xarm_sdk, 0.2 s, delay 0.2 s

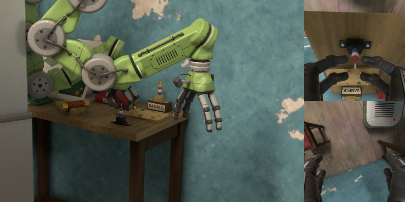R 347 -370 981, 0 0 -100, 0 100 0, 126, tips 18 -74 147, 18 74 147, -18 74 147, -18 -74 147. L 450 166 883, 27 10 -96, -35 94 0, 22, tips 18 19 131, 18 -19 131, -18 -19 130, -18 19 130. Base. Camera -628 -1428 1395, 59 77 -24, 80 -60 3
right.set_servo_cartesian([347.0, -370.2, 981.2, 180.0, 0.0, 180.0])
right.set_gripper_position(850)
right.move_thumb(18.4, -73.8, 146.7)
right.move_index(18.4, 73.7, 146.7)
right.move_middle(-18.4, 73.7, 146.7)
right.move_ring(-18.4, -73.7, 146.7)
left.set_servo_cartesian([449.9, 166.2, 883.2, 180.0, 17.0, -159.4])
left.set_gripper_position(146)
left.move_thumb(18.4, 18.6, 130.7)
left.move_index(18.4, -19.0, 131.1)
left.move_middle(-18.4, -18.5, 130.3)
left.move_ring(-18.4, 19.2, 130.4)
base.move(0.0, 0.0, 0.0)

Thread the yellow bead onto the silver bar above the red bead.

right.set_servo_cartesian([347.1, -370.2, 981.2, 180.0, 0.0, 180.0])
left.set_servo_cartesian([465.6, 164.2, 918.0, 180.0, 17.0, -159.4])
left.move_thumb(18.4, 18.9, 130.0)
left.move_index(18.4, -19.2, 131.1)
left.move_middle(-18.4, -18.7, 130.2)
left.move_ring(-18.4, 19.3, 130.3)
base.move(0.1, -0.1, 0.0)
